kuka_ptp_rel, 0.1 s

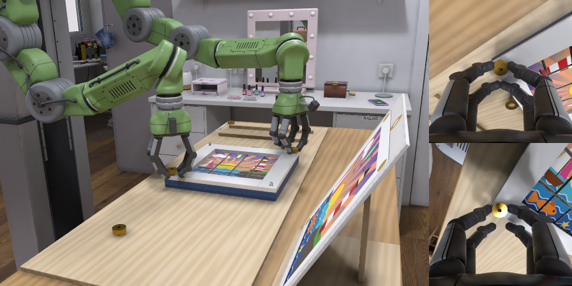R joints -7 -17 37 94 117 151 90, 415 -157 56, 0 0 -100, 83 56 0, 23, tips 18 -20 147, 18 19 147, -18 17 146, -18 -16 146. L joints -9 31 29 32 143 113 -150, 635 105 56, 0 0 -100, -53 -85 0, 19, tips 19 17 146, 18 -17 146, -18 -5 142, -18 6 142. Torso joints 799. Base. Camera 851 -983 400, -35 89 -29, 93 36 -3

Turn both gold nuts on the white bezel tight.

R: GRIP(5.0)
R: SET_thumb({thumb_x 0.0, thumb_y 8.6, thumb_z -4.0})
R: SET_index({index_x 0.0, index_y -12.1, index_z -6.4})
R: SET_middle({middle_x 0.0, middle_y -12.1, middle_z -6.1})
R: SET_ring({ring_x 0.0, ring_y 12.1, ring_z -6.1})
L: GRIP(3.1)
